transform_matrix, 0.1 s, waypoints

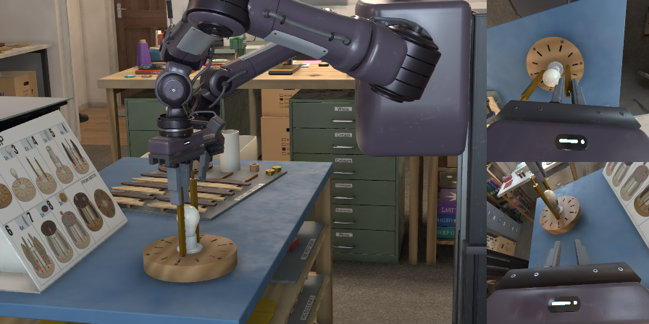R 489 -188 122, -2 82 -57, 94 -18 -28, 27. L 471 72 153, 0 0 -100, 44 90 0, 13. Base. Camera 171 1512 574, 12 -96 -24, -99 -11 -4
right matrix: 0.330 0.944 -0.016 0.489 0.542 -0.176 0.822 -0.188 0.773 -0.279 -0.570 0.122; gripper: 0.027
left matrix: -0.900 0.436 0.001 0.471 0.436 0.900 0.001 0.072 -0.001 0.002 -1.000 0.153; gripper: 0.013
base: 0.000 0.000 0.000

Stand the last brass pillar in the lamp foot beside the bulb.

right matrix: 0.337 0.941 -0.018 0.489 0.547 -0.180 0.817 -0.188 0.766 -0.285 -0.576 0.122
left matrix: -0.469 0.883 0.000 0.470 0.883 0.469 0.002 0.072 0.001 0.001 -1.000 0.153; gripper: 0.000
base: 0.000 0.001 0.000
